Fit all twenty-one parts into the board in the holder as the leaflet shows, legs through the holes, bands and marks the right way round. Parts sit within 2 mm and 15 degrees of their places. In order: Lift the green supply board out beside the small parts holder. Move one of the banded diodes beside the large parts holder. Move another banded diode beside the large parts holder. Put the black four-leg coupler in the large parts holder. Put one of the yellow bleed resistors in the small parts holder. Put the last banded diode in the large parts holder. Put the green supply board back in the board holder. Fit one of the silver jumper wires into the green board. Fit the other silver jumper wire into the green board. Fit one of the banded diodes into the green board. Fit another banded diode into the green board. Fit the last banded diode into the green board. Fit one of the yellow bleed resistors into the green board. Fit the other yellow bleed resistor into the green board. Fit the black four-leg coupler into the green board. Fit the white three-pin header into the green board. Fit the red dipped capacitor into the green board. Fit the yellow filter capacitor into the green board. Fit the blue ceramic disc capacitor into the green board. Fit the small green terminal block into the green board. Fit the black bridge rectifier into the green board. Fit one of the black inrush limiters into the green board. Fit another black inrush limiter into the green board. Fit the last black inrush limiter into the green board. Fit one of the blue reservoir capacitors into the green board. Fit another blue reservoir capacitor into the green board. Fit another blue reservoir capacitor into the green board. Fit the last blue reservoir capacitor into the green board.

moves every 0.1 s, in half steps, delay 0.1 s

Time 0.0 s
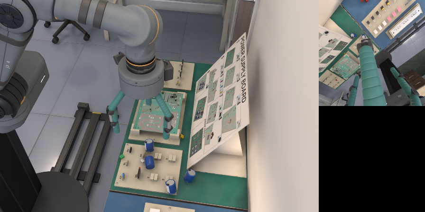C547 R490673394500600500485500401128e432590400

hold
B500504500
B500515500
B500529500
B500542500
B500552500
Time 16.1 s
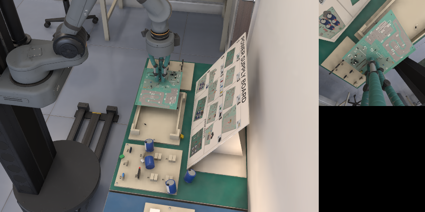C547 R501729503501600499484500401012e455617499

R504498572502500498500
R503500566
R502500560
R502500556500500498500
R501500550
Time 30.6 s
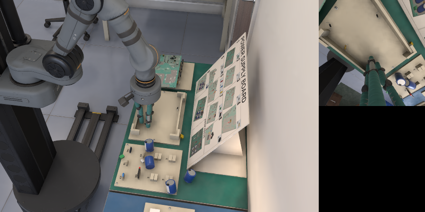C547 R488740454498600502599502483020e455618461

R502492500
R500490500
R500484500
R500476500500502500500
R500472498500510500500
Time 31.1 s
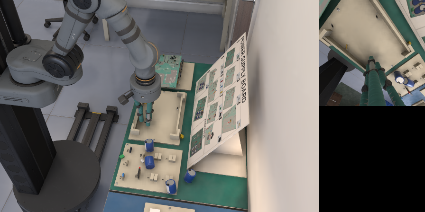C547 R488737454499600502599502483020e452617462

R500474498500518500500
R499478496500524500500
R497478494498528502500
R497480490498532502500
R496482488500536500500e491496509
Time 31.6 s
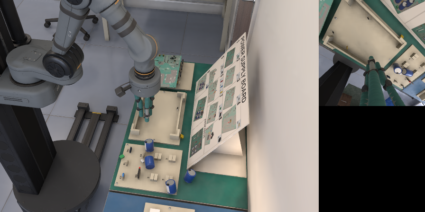C547 R488730453499600502594502466020e448615463

R494486487500538500500e491496507
R494490487498536500500
R494494485498536502500
R494494485500536502500
R494496485500536500500
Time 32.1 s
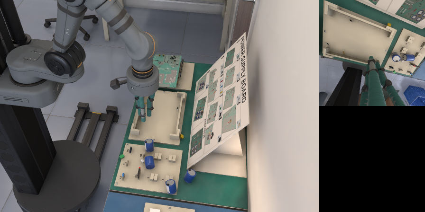C547 R487726449499600501577502436020e445614464

R494498483498536500500
R494500483498536500500
R494500483498536500500
R492500483498536500500
R492500483500536500500
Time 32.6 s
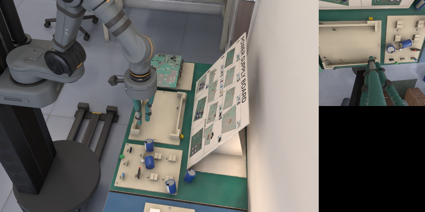C547 R485726445499600501550501413020e444614463

R494500483500536500500
R493500481498536500500
R494500483498536500500
R494500483498536500500
R493498481500536500500
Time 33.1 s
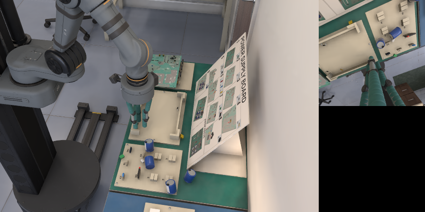C547 R483726440499600500517501401020e444614462

R491498481500536500500
R491500481498536500500
R493500481498536500500
R493500481500536500500
R491500481500536500500
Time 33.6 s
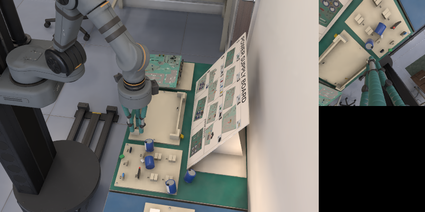C547 R481725435499600500482500402020e444614460

R491500481498536500500
R493500481498536500500
R493500481498536500500
R491500481500536500500
R491500481500536500500
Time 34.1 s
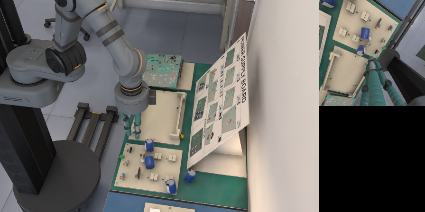C547 R479725429499600500449499414020e443615458

R493500481498536500500
R493500481498536500500
R493500481498536500500
R491498481498536498500
R492498483500536498500
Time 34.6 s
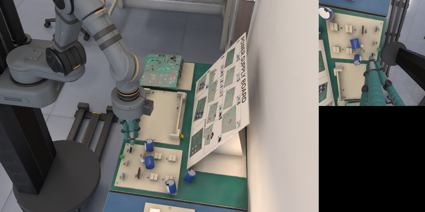C547 R477725424499600499422498437020e444615456

R494500483500536500500
R493500481498536500500
R494500483498536500500
R494500485498534500500
R497500490500520500500
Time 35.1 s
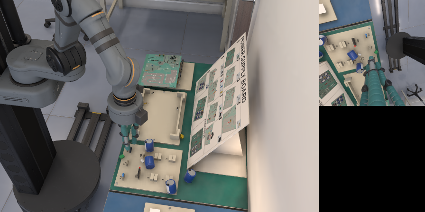C547 R475725419499600499405499468020e443616454

R499500496
hold
hold
R497500492500516500500
R494500487498532498500
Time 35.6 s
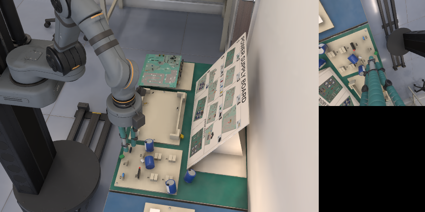C547 R475725417499600499403499477020e443616453

R492500483498536498500
R494500483500536500500
R494502483500536500500
R494504485498536500500
R494506487498536498500
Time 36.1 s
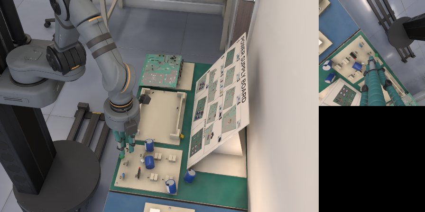C547 R473725413499600499400499510020e443617451

R494508487500536498500
R496510486500534500500
R496512488498530500500
R497514492498528500500
R497514494500526498500
